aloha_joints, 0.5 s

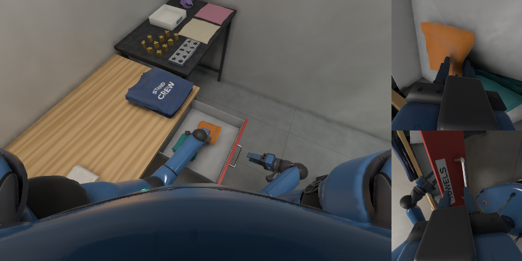R joints 57 -9 90 52 -104 -23, 342 -304 761, 46 70 -55, -26 -49 -83, 34. L joints -36 8 76 -5 -58 -79, 490 -61 704, 39 -19 -90, -80 40 -44, 34. Torso joints 667. Base. Head 0 63. Camera 94 0 1572, 46 0 -89, 0 -100 0
[-0.626, 0.139, 1.322, -0.086, -1.017, -1.381, 0.36, 0.990, -0.150, 1.576, 0.911, -1.821, -0.409, 0.36, 0.667, 0.000, 0.000, 0.000, 0.001, 1.098]

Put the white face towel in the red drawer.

[-0.618, 0.146, 1.495, -0.053, -1.285, -1.411, 0.43, 0.989, -0.149, 1.575, 0.911, -1.820, -0.409, 0.36, 0.667, 0.000, 0.000, 0.000, 0.002, 1.098]
